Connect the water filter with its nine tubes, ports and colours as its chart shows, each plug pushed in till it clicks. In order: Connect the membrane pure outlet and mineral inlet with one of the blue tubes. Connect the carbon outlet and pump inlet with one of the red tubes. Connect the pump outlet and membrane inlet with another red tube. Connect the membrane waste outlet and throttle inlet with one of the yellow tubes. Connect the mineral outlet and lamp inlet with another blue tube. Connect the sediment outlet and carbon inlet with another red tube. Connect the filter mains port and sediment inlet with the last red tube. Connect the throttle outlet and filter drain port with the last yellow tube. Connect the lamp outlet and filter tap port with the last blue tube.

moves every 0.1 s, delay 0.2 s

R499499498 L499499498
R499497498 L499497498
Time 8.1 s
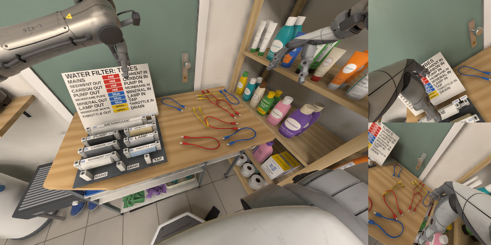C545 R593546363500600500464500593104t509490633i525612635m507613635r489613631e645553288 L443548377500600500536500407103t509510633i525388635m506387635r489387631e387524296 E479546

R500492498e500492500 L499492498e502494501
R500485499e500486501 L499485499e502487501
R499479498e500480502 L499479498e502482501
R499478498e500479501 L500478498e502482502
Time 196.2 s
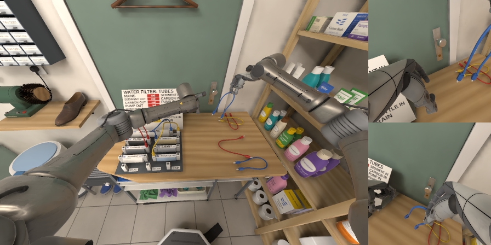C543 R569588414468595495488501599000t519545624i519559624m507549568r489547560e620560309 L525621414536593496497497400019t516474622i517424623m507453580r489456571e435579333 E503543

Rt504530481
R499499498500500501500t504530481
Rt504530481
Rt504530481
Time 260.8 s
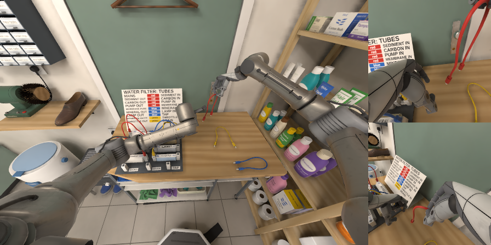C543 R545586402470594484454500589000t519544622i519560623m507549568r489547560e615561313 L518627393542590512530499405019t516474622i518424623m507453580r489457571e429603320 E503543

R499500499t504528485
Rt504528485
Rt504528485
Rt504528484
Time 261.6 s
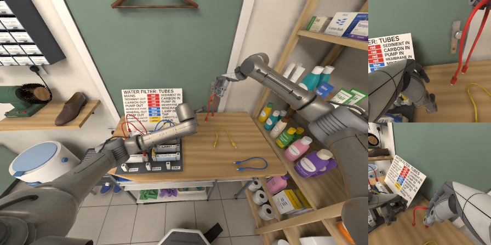C543 R546587403470594484454500589000t519544622i519560623m507549568r489547560e615561313 L518627393542590512530499405019t516474622i518424623m507453580r489457571e429603320 E503543

Rt504528484
Rt504528484
Rt504528485
Rt504528485
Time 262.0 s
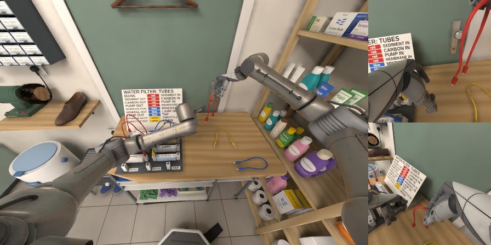C543 R546587403470594484454500589000t519544622i519560623m507549568r489547560e615561313 L518627393542590512530499405019t516474622i518424623m507453580r489457571e429603320 E503543

Rt504528485 L500499500501502500500
Rt504528484 L503499504502507501500
Rt504528484 L507500508503513503500
Rt504528485 L512500512505519504500
R500499499t504528485 L517500514506523504500
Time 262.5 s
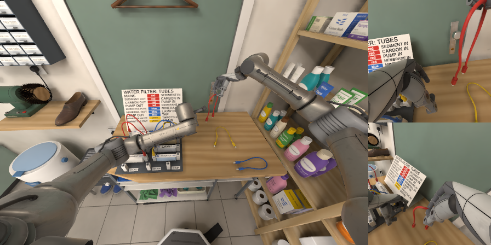C543 R546587403470594484454500589000t519544622i519560623m507549568r489547560e615561313 L519627394542590511526500403019t516474622i518424623m507453580r489457571e428603321 E503543

Rt504528485 L523500514505524504500
Rt504528484 L527500510504519503500e515482513
Rt504528484 L527501503503511501500e519489508
Rt504528485 L523501498502505500500
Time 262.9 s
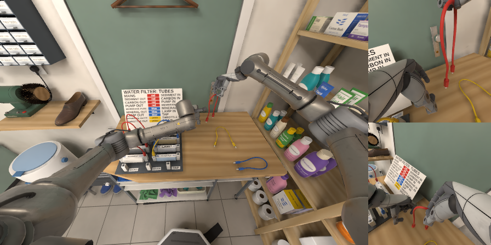C543 R546587403470594484454500589000t519544622i519560623m507549568r489547560e615561313 L527628399538592505495507400019t516474622i518424623m507453580r489457571e430596325 E503543

Rt504528485 L516500496
Rt504528485 L509499497500500499500
Rt504528484
Rt504528484
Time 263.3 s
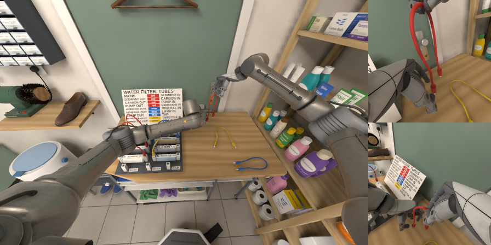C543 R546587403470594484454500589000t519544622i519560623m507549568r489547560e615561313 L536629400537593503484510402019t516474622i518424623m507453580r489457571e436594327 E503543

Rt504528485
Rt504528485
Rt504528485
Rt504528484
Rt504528484 L500499498
Rt504528485
Rt504528485
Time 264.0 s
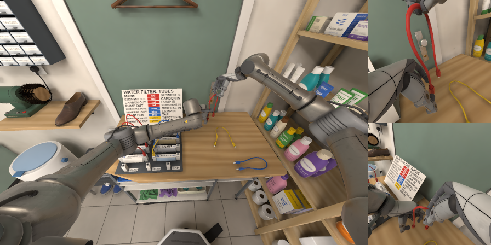C543 R546587403470594484454500589000t519544622i519560623m507549568r489547560e615561313 L537629400538592503485510402019t516474622i518424623m507453580r489457571e437594327 E503543

Rt504528485
Rt504528484
Rt504528484 Lt500498500
Rt504528485 L500499499t501495500i500504501
Rt504528485 L501499499t501495500
Rt504528485 Lt501495500i500505500
Rt504528484 Lt501495500i501506500
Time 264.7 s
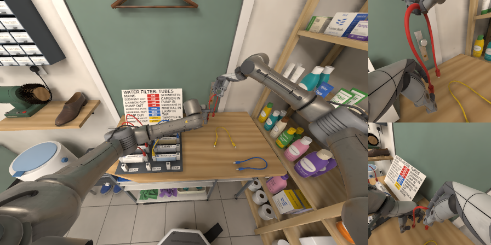C543 R546587403470594484454500589000t519544622i519560623m507549568r489547560e615561313 L538629400538592503485509402017t516472622i518425623m507453580r489457571e438594327 E503543

Rt504528484 L499499498t501495500i501506500
Rt504528485 Lt501495500i501505500
Rt504528485 Lt501495500i500506500
Rt504528485 Lt501495500i500505500
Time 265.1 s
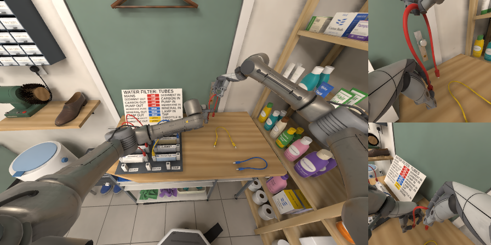C543 R546587403470594484454500589000t519544622i519560623m507549568r489547560e615561313 L538629400538592503485510402005t517465622i519433624m507453580r489457571e438594327 E503543

Rt504528484 Lt500496499i500504498
Rt504528484 Lt501486494i503513492m500500498r500500498
Rt504528485 Lt503477489i505522486m500500496r500500497
Rt504528485 Lt503473487i505525484r500500497
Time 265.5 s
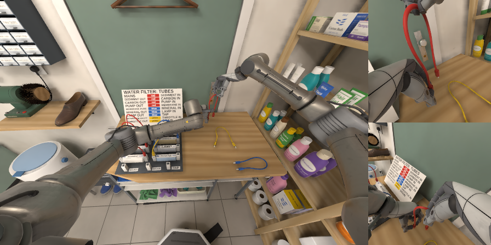C543 R546587403470594484454500589000t519544622i519560623m507549568r489547560e615561313 L538629400538592503485510402001t517462623i518436625m507453580r489457571e438594327 E503543

Rt504528485 Lt503474487i505524485m500500497r500500497
Rt504528484 Lt503473487m500500497r500500497
Rt504528484 Lt503474487m500500497r500500497
Rt504528485 Lt503474487m500500497r500499497
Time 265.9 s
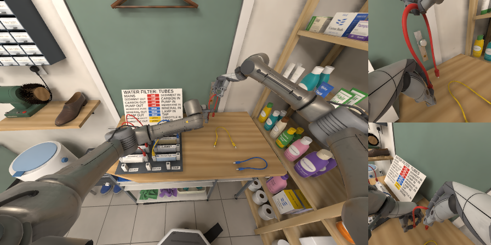C543 R546587403470594484454500589000t519544622i519560623m507549568r489547560e615561313 L538629400538592503485510402000t518461622i519437623m507453576r489457568e438594327 E503543

Rt504528485i506475484 Lt503474487m500500497r500499497
Rt502519490i504482489m500500502r500499502 Lt503474487m500500497r500499497
Rt499500497i500499497m500499508r500499505 Lt503474487m500500497r500499497
Rt497484500i498513500m500499506r500496508 Lt503473487m500499498
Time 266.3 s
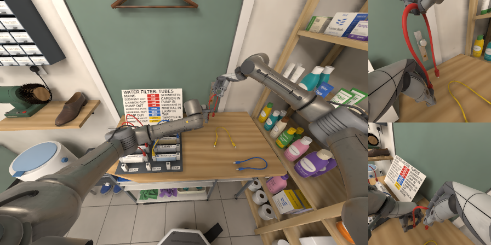C543 R546587403470594484454500589000t519544622i519560623m507549568r489547560e615561313 L538629400538592503485510402000t518461622i519437623m507453572r489456564e438594327 E503543

Rt497481501i498516501m500499509r500497507 Lt503473487m500499498r500499499
Rt497483501i498515502r500499506 Lt503473487m500499499r500498499
Rt499493500i499506500m500500505 Lt503474487
Rt500499500i500501500 Lt503474487
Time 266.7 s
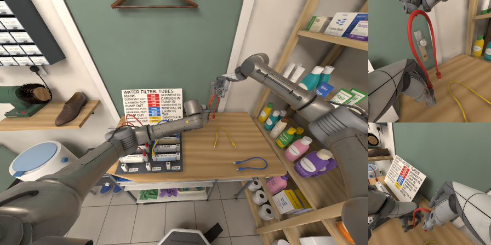C543 R546587403470594484454500589011t517531622i518571623m507547575r489543568e615561313 L538629400538592503485510402000t518461622i519437623m507452568r489455561e438594327 E503543

Ri500499500 Lt503474487
Rt500501500 Lt502474487
Lt502474487
Lt502474487
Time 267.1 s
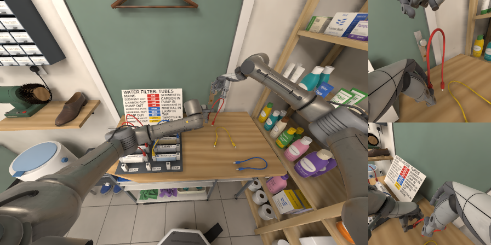C543 R546587403470594484454500589021t515525622i517576623m507547580r489544571e615561313 L538629400538592503485509402000t518461622i519437623m507452568r489453560e438594327 E503543

Lt502474487
Lt502473487
R499498499 Lt502473487
R502493500 Lt502474487
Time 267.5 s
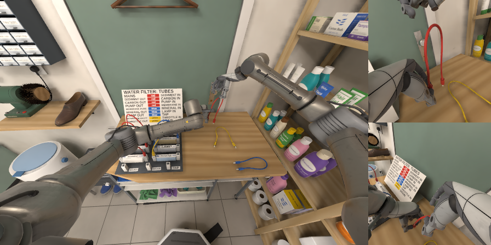C543 R546587403470594484454500589020t516525622i517576624m507547580r489544571e615561313 L538629400538592503485509402000t518461622i519437623m507452568r489453560e438594327 E503543

R508488501500501501500 L499498499t502474487
R527494504500503504500 L499495500500500501500t502473487
R547505507499506507500 L500490501499500503500t502473487
R557518509498509509500 L501483504497500505500t502473486
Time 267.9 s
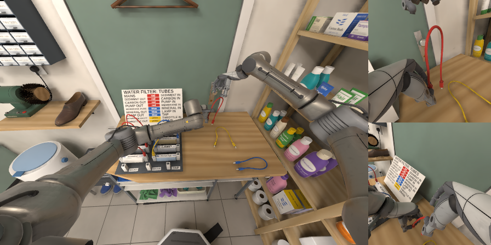C543 R548585403469594484454500589020t516525622i517576624m507547580r489544571e615560313 L538629400538592503485509402000t518461622i519437623m507452568r489453560e438594327 E503543

R556527508498510511500 L501476506495500507500t502474486
R544541506498510511500 L500471507494500509500t502474486
R530552504498510511500e503530487 L500469507494499509500t502473487
R514559501498510511500e498534490 L499473506495499508500t502473487
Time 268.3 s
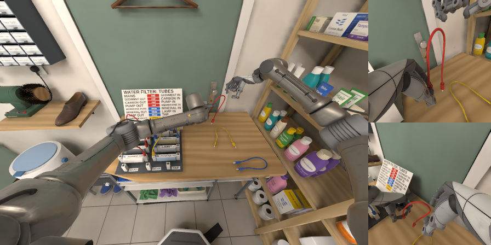C543 R568591407456589486465497593020t516525622i517576624m507547580r489544571e621565306 L538623402532595499484504401000t518461622i519437623m507452568r489453560e441587330 E503543

R504562499497509511500e492536493 L499478504496500507500t502473487
R497561498497508510500 L499484502497500505500t502474486
R494557498497507509500 L499489502498500503500t502474486
R494543498498506506500 L499494501499500502500t502473486
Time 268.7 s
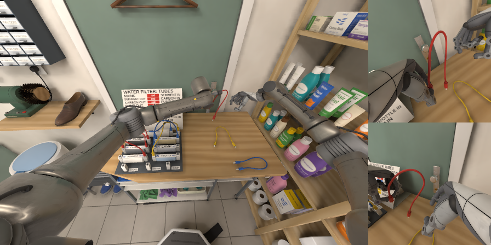C543 R576614409440579490479496598020t516525622i517576624m507547580r489544571e622578301 L538612404521598492485495401000t518461622i519437623m507452568r489453560e448575335 E503543

R495529498499504504500 Lt502473487
R497513498 Lt502473487
R498504497 Lt502473487
Lt502473486
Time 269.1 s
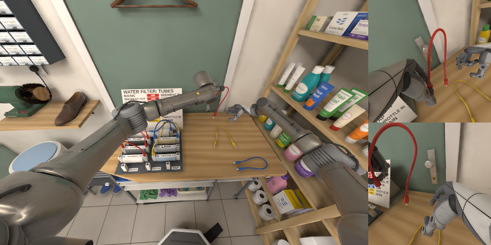C543 R575633409431572493487497599020t516525622i517576624m507547580r489544571e617589299 L538610405517598490485492401000t518461622i519437623m507452568r489453560e450571336 E503543

Lt502473486
Lt502473486
R498498499 Lt502473486
R498497499 Lt502473486
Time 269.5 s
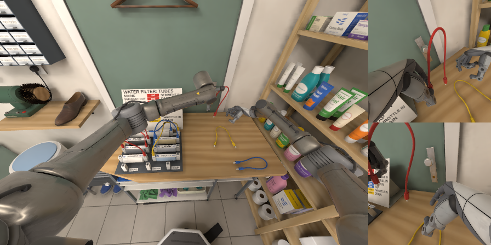C543 R574635409431572493487497599020t516525622i517576624m507547580r489544571e617590299 L538610405517598490485493401000t518461622i519437623m507452568r489453560e450571336 E503543

Lt502473486
R498497499 Lt502473486
Lt502473486
Lt502473486
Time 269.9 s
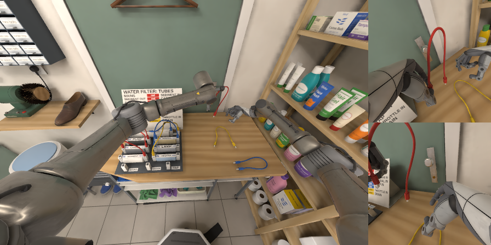C543 R574634409431572493487497599020t516525622i517576624m507547580r489544571e617590299 L538610405517598490485493401000t518461622i519437623m507452568r489453560e450571336 E503543

Lt502473486
R498498498499502500500 Lt502473486
R495497498497505499500 Lt502473486
R491495498495510497500 Lt502473486
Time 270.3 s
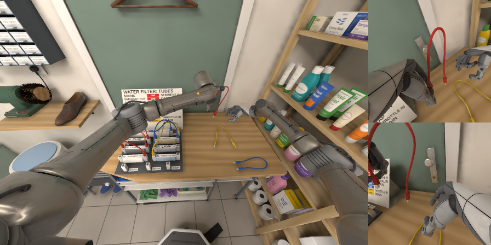C543 R574634409431572493488497599020t516525622i517576624m507547580r489544571e617590299 L538610405517598490485493401000t518461622i519437623m507452568r489453560e450571336 E503543

R486493498493515496500 Lt502473487i505524486
R482493498492518496500 Lt502473487
R479492499492519497500 Lt502473486
R475491501493519498500 Lt502474486
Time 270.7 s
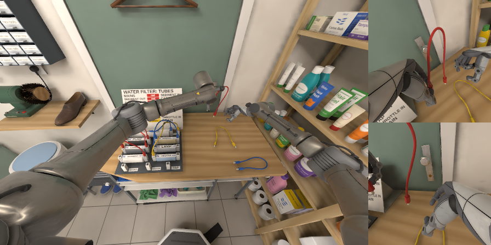C543 R570633409433575498504506600020t516525622i517576624m507547580r489544571e620589297 L538610405517598490485493401000t518461622i519437623m507452568r489453560e450571336 E503543

R472491503493518498500 Lt502474486
R471492505495514499500 Lt502474486
R474493507497508500500 Lt502473486
R479495506 Lt502473486
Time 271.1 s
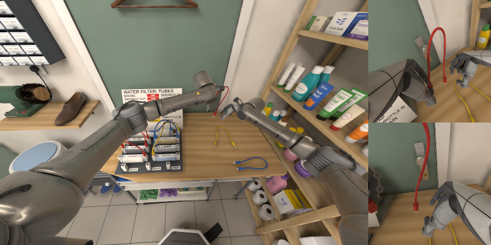C543 R561630410437577507531516594020t516525622i517576624m507547580r489544571e619590298 L538610405517598490485493401000t518461622i519437623m507452568r489453560e450571336 E503543

R486496503 Lt502474486
R492497501 Lt502474486
Lt502474486
Lt502473486
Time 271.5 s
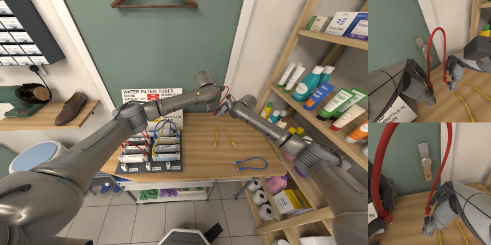C543 R554628413437577509535518592020t516525622i517576624m507547580r489544571e613591302 L538610405517598490485493401000t518461622i519437623m507452568r489453560e451571336 E503543

Lt502473486
Lt502474486
L498499498t502474486
Lt502474486
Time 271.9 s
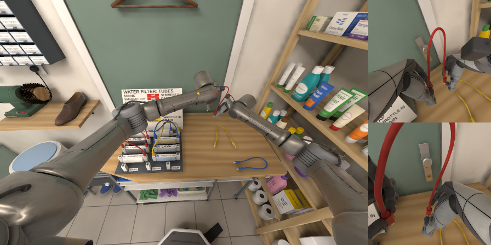C543 R553628413437577509535518592020t516525622i517576624m507547580r489544571e612591302 L538610405517598490485493401000t518461622i519437623m507452568r489453560e451571336 E503543

R500499498 Lt502473486
Lt502473486
Lt502473486
Lt502474486
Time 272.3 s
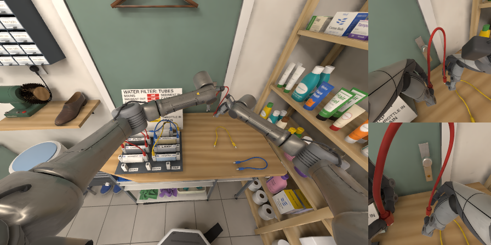C543 R553628413437577509535518592020t516525622i517576624m507547580r489544571e612592302 L538610405517598490485493401000t518461622i519437623m507452568r489453560e450572336 E503543

Lt502474486
Rt500501500i500499500 Lt502474486
R498499499t501505500i501495500 Lt502473486
R497498500 Lt502473486
Rt501505500i501495500 Lt502473486
Rt501505500i500495500 Lt502474486
Rt501505500i500495500 Lt502474486
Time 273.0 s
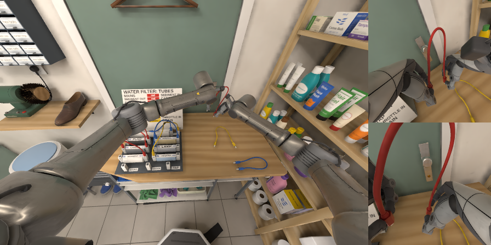C543 R553628413437577509534518592014t516530622i518572624m507547580r489544571e612592302 L538610405517598490485493401000t518461622i519437623m507452568r489453560e450572336 E503543

R499499498t501505500i500495500 Lt502473486
Rt501505500i501495500 Lt502473486
Rt501505500i501495500 Lt502473486
Rt501505500i501495500 Lt502473486
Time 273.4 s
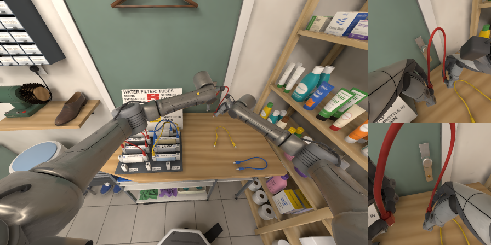C543 R553628413437577509534518592005t517536622i518566624m507547580r489544571e612591302 L538610405517598490485493401000t518461622i519437623m507452568r489453560e450572336 E503543

Rt500508497i501491496m500500499r500500499 Lt502474486
Rt502518492i504482489m500500496r500500497 Lt502474486
Rt503527486i505474482 Lt502473486
Rt503526487i506476484m500500496r500500497 Lt502473486
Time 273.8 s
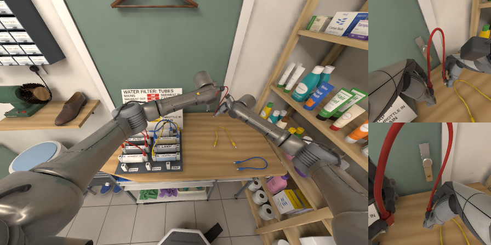C543 R553628413437577509534518592001t518538622i519563624m507547580r489544571e612592302 L538610405517598490485493401000t518461622i519437623m507452568r489453560e450572336 E503543

Rt503527487i505475484m500500497r500500497 Lt502473486
Rt503527487m500500497r500500497 Lt502473486
Rt503527487m500500497r500500497 Lt502473486
R498497498t503527487m500500497r500501497 L498498498t502473486
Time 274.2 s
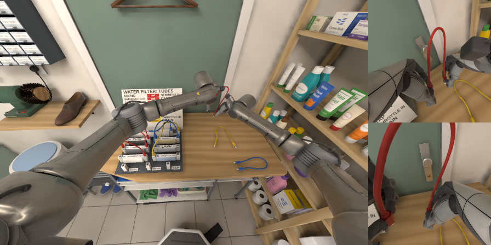C543 R553628413437577509534518592000t518539622i519562623m507547575r489544567e612592302 L538610405517598490485493401000t518461622i519437623m507452568r489453560e450572336 E503543

R491488494501500499500t503527487m500500497r500501497e499494504 L489491495500501499500t502473486e489496502
R481476489501499498500t503526487m500500497r500501497 L478482490500503498500t502473486
R469462482501498497500t503526487m500501497 L464472484500505497500t502473486
R461454476501497497500t503526487r500501498 L453467478499506497500t502473486
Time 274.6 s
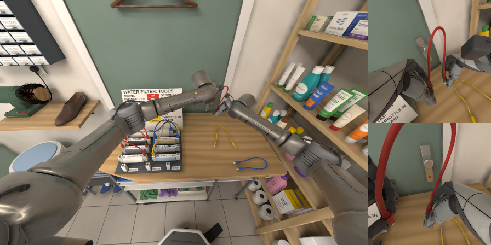C543 R551625412437577509535517592000t518539622i520563623m507547571r489545563e612591302 L535608404518598490484493401000t518461622i519437623m507452568r489453560e448571336 E503543

R455453473501497497500t503526487 L446468475498507497500t502473486
R451458471501497497500t503526487r500501499 L443473474498507497500t502473486e441495491
R446469468501496497500t503526487 L442481474498507497500t502473486e439498485
R442479465501496497500t503526487 L440488473498507497500t502473486e438501479
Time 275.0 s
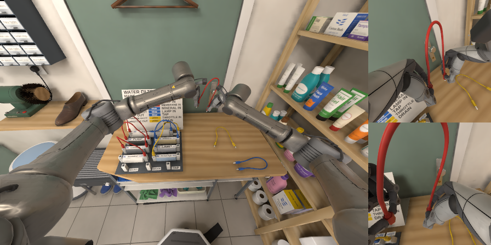C543 R535608402441580509532514594000t518539622i520563623m507548568r489546560e613587305 L517596395521597488476494403000t518461622i519437623m507452568r489453560e427570335 E503543

R440488464501496497500t503527487 L439494472498507496500t502473486e440503474
R439495464501496497500t503527487e468503517 L438498472498507496500t501473486e440501468
R439498463501496497500t503526487e464503517 L438499472498507497500t501473486e443500464
R440499463500497497500t503526487e460504516 L439499471498507497500t501474486e446498460
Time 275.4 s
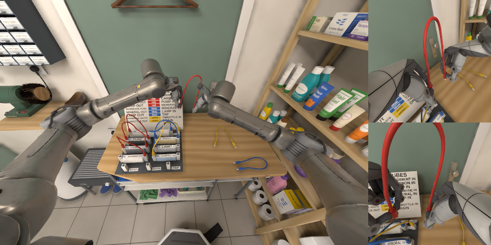C543 R511600388444582508528510595000t518539622i520563623m507548568r489546560e604586311 L493591384525596486466495406000t518461622i519437623m507452568r489453560e400571327 E503543

R441498463500497497500t503527487e456504516 L440500471498507496500t501473486e448495456
R441499463501497497500t503527487e453503514 L440500472498507496500t501473486
R441499463501496497500t503527487e451500513 L440500472499507496500t501473486
R441499463501496497500t504526487e448500510 L440499472499507496500t501473486
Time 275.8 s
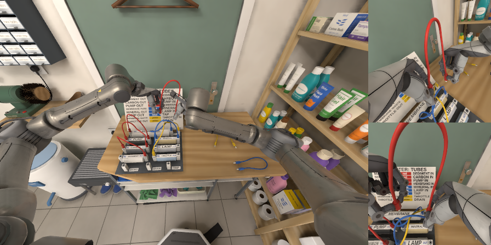C543 R486600373447585507525508597000t518539622i520563623m507548568r489546560e588588318 L467591373529594482457496410000t518461622i519437623m507452568r489453560e376570309 E503543

R442499463501496497500t504526487e446497508 L440499471499507496500t501473486
R442498464501497497500t504527487e449483511 L441499471499506497500t501473486
R442498464501497497500t504527487e451467514 L441500472499506497500t501473486
R443498463501497498500t504527487e448467510 L442503473499506496500t501473486
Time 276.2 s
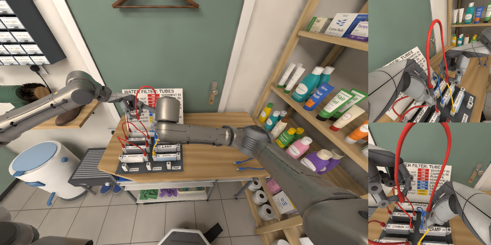C543 R461600358451587505520505598000t518539622i520563623m507548568r489546560e567588323 L442591361532592479449498414000t518461622i519437623m507452568r489453560e358563287 E503543

R443500464501497498500t504527487e444481500 L445513474499506496500t501473486
R443503464500497498500t504527487e442483495 L451526476499506497500t501473486
R448515467500497498500t504526487e449472496 L464540483499504498500t501473486
R456529471501497498500t504526487e457463497 L478552489499502499500t501473486
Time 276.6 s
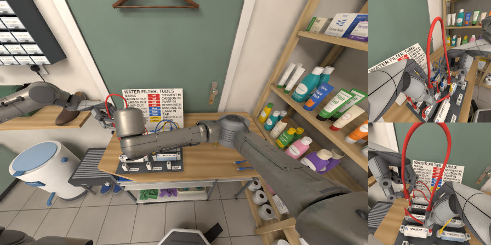C543 R436601344454589505516503599000t518539622i520563623m507548568r489546560e545577326 L419595351535590476442501419000t518461622i519437623m507452568r489453560e349552265 E503543

R471545481t504527487e468466497 L490559494t501473486
R487555491500499500500t504527487e479482496 L497559497500501500500t501473486
R498557497t504527487e488506494 L500555498t501473486
R501555498t503527487e496529491 L501551498t503473487i505525484
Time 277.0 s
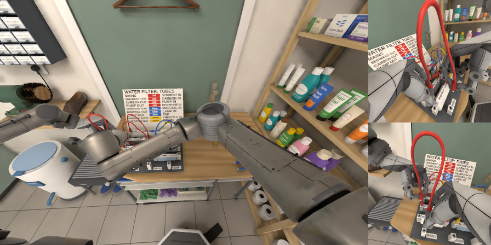C543 R420616334457590505514501599000t518539622i520563623m507548568r489546560e526564325 L411618347537589474439502420000t518461622i519437623m507452568r489453560e349559259 E503543

R502546499t503527487e498535490 L500542498t503473487
R501536499t503527487e499527491 L500531499t503473487
R502524499t503527487 L500520499500499501500t503473487
R502515499t503527487 L501513499t503473487
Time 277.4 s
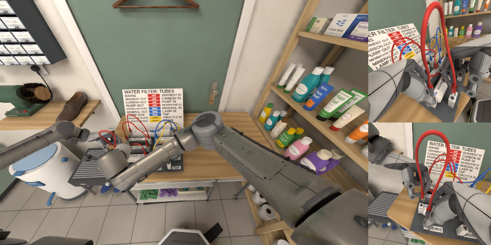C543 R419637333457590504513502599000t518539622i520563623m507548568r489546560e523572321 L410638347537589474439502421000t518461622i519437623m507452568r489453560e351573259 E503543

R502506499t503527487 L501506499t503473487
Rt503527487 Lt503473487
R501499499t503527487 Lt503473487
Rt503527487 Lt503473487
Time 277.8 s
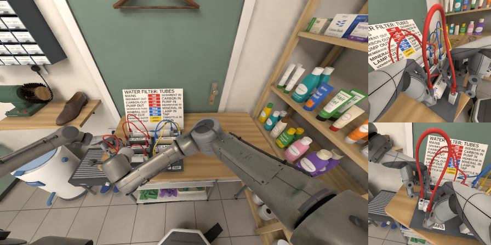C543 R419643333457590504513502599000t518539622i520563623m507548568r489546560e523577320 L410643347537589474439502420000t518461622i519437623m507452567r489453560e352577259 E503543

Rt503527487 L501499500t503473487i505526484
Rt503527487 Lt503473487
R502499500t503527487 Lt503473487
R504499500t503527487 Lt503473486
Rt503527487 Lt503473486
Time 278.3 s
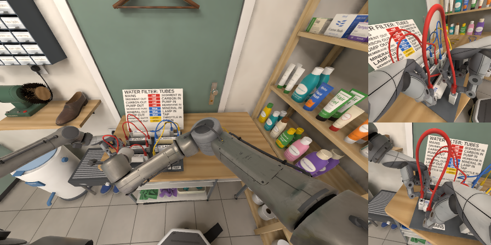C543 R419643333457590504513502599000t518539622i520563623m507548568r489546560e523577320 L410643347536590474440502420000t518461622i519437624m507452567r489453560e352577259 E503543

Rt503527487 Lt503473486
Rt503527487 Lt503473486
Rt503527487 Lt503473486
Rt503527487 Lt503473486
Rt503527487 Lt503473486
Rt503527487 Lt503473486
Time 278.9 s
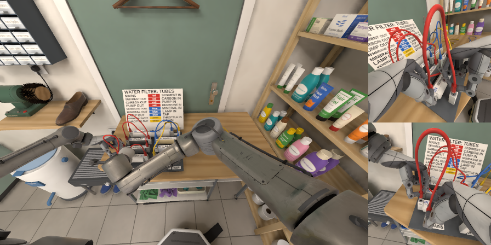C543 R420643333457590504513502599000t518539622i520563623m507548568r489546560e524577320 L410643347536590474439502420000t518461622i519437624m507452567r489453560e352577259 E503543

Rt503527487 Lt503473486
Rt503527487 Lt503473486
Rt503527487 Lt503473486
Rt503527487 Lt503473486
Rt503527487 Lt503473486
Rt503527487 Lt503473486
Rt503527487 Lt503473486
Rt503527487 Lt503473486
Rt503527487 Lt503473486
Rt503527487 Lt503473486
Rt503527487 Lt503473486
Rt503527487 Lt503473486
Rt503527487 Lt503473486
Rt503527487 Lt503473486
Rt503527487 Lt503473486
Rt503527487 Lt503473486
R501500499t503527487 L502500499t503473486
R501502498t503527487 L502502499t503473486
R501504498t503527487 L502504499t503473486
R501504498t503527487e500509497 L501504499t503473486
R501503499t503527487e501512496 L501504499t503473486
R501503499t503527487e501513495 L501503499t503473486
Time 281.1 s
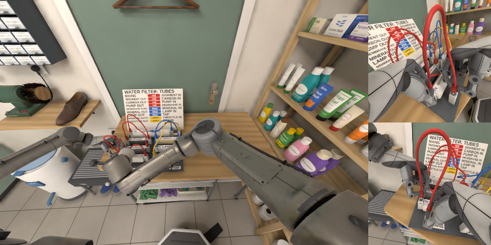C543 R420644333457590504513502599000t518539622i520563623m507548568r489546560e523578320 L410644347536590474439502420000t518461622i519437624m507452567r489453560e352578259 E503543

R501504499t503527487e499511495 L501503499t503473486
R501504499t503527487 L501504499t503473486
R501504500t503526487 Lt503473486
Rt503526487 Lt503473486
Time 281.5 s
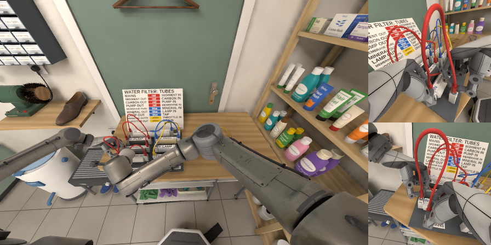C543 R420646333457590504513502599000t518539622i520563623m507548568r489546560e524582318 L410646347536590475439502420000t518461622i519437624m507452567r489453560e352579259 E503543

Rt503526487 Lt503473487
Rt503526488 Lt503473487
Rt503527487 Lt503473486
R501502499t503527487 L501503499t503473486
